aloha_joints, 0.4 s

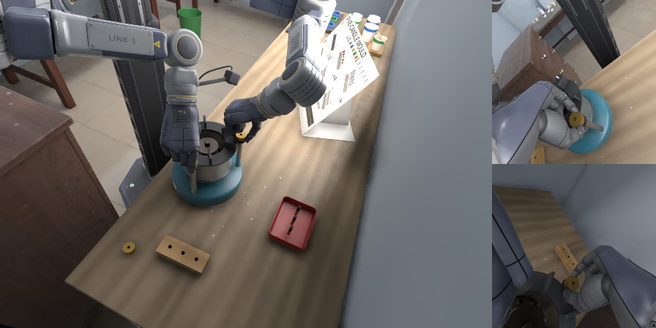R joints 17 99 -104 103 62 -90 117, 480 -71 168, 0 0 -100, 87 -49 0, 10, tips 15 30 124, 15 65 125, 7 45 63, -10 43 56, -22 41 51. L joints 21 85 -89 63 121 -99 -105, 460 77 169, 0 -1 -100, 86 51 -1, 11, tips 15 -29 124, 17 -65 125, 7 -45 63, -10 -43 56, -22 -42 51. Torso joints 588. Base. Camera 847 -221 649, -48 41 -77, 55 83 10
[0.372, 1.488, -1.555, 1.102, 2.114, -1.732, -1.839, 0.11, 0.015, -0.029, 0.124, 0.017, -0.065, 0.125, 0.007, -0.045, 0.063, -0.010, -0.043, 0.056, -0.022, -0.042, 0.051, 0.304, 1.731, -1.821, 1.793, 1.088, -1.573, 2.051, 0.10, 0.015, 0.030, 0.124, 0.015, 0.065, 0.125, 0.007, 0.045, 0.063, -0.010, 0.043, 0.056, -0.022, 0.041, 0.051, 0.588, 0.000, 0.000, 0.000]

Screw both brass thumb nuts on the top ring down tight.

[0.335, 1.492, -1.560, 1.071, 2.097, -1.781, -1.904, 0.00, 0.018, -0.045, 0.119, 0.018, -0.047, 0.120, 0.007, -0.045, 0.063, -0.010, -0.043, 0.056, -0.022, -0.042, 0.051, 0.269, 1.720, -1.821, 1.758, 1.112, -1.635, 2.124, 0.00, 0.016, 0.046, 0.119, 0.018, 0.049, 0.119, 0.007, 0.045, 0.063, -0.011, 0.043, 0.056, -0.021, 0.041, 0.051, 0.590, 0.000, 0.000, 0.000]
